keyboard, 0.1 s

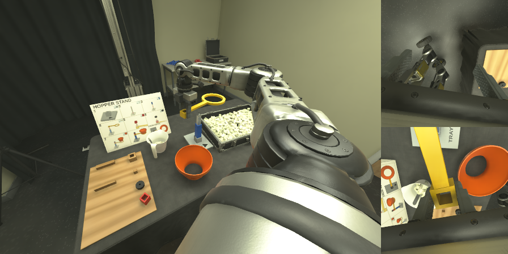R -27 333 540, -1 100 -1, 70 0 -72, 36. L -376 308 -145, 0 100 0, -20 0 98, 110. Base. Camera 614, 0 61 79, 100 0 0

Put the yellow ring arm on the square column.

R> d18 f5 w19 e4 x10
